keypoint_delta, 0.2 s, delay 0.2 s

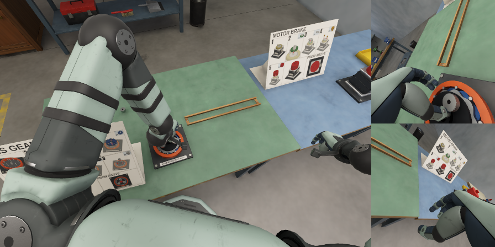R 449 544 214, 0 100 1, 38 -1 93, 20, tips 12 16 104, 13 62 105, 5 36 62, -8 34 55. L -54 640 315, 0 100 -1, -21 -1 -98, 44, tips 10 -8 105, 20 -64 105, 6 -64 106, -8 -34 55. Base. Head 12 60. Camera 717, 0 87 50, 100 0 0

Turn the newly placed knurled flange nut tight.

R501501501498500495501500504t500500500i500499500m500500500r500500500 L522500505503500511499500489t505489499i500501500m500500500r500500500 B500500500 E500500
